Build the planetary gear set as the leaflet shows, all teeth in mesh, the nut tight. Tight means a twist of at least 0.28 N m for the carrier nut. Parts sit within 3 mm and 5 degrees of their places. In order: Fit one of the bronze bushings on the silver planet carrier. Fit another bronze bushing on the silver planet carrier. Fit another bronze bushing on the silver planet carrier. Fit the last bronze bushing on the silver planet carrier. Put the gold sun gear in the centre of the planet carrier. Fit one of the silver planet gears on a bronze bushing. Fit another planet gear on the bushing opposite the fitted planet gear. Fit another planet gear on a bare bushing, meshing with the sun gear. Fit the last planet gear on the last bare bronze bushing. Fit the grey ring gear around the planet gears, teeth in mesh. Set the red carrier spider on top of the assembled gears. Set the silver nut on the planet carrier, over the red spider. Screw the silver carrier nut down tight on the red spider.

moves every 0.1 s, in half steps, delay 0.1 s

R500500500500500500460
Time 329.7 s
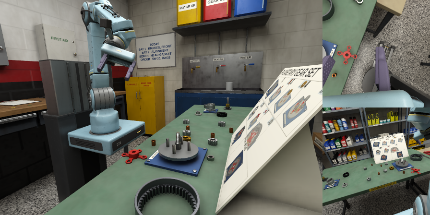C512 R453497371479569431406465494072e419427464

R500500500497508491460
R502500501494522477460
R502500501489540459467
R503502502484558443500
R505502503481566436500
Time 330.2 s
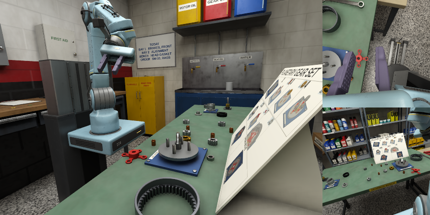C512 R454497371480569431403495524028e419427464

R507502505480566433500
R507502505482568432500
R507502507483568433500
R516506511486568432500
R528508519490568430500
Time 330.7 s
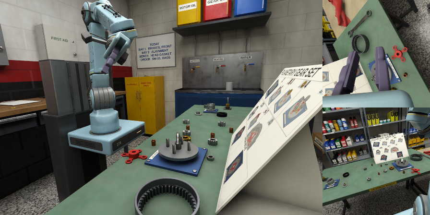C512 R456498373481572433453553570028e420427464

R540510527494570431500
R545512533498570433500
R555516540503572432500
R565518547508576432500
R575520554514578434500
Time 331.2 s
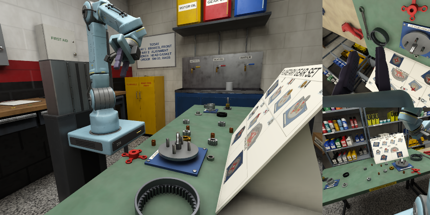C512 R470502383488582444544555571028e422427462

R580522557519580438500
R583522559521580441500
R588522563525584447500
R587522564528586452500
R583524562531584455500
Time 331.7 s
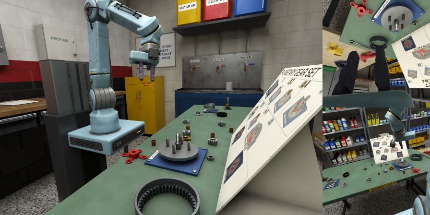C512 R493508400501595467599505516028e428427455

R582530561533584459500
R581540558537586464500
R575552554539588471500
R566564548541588475500
R562576545542582481500e551518443
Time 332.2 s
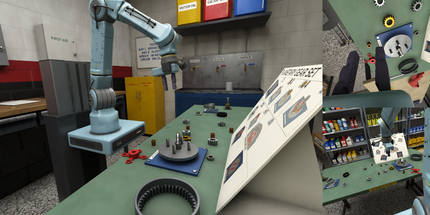C512 R514520416516599495574485435028e440430444

R553582539541560487500
R543582532534538489500
R529576522523516491500
R516564511512502494500
R506546502
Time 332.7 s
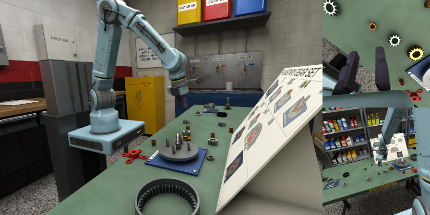C512 R524541423525596514549500413028e453437430

R502526501
R500510500
hold
hold
R502512501
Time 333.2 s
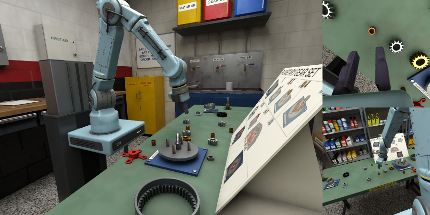C512 R524544423525596515550500413028e455438428

R507526505
R516544509
R520558509
R516562509
R509558508
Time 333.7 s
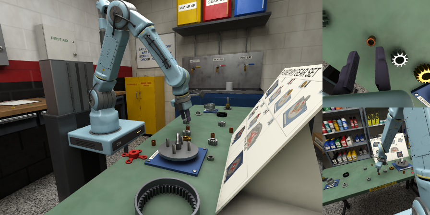C512 R528557425525596515550500413028e465444424

R504544505
R501528503
R497514501
hold
hold
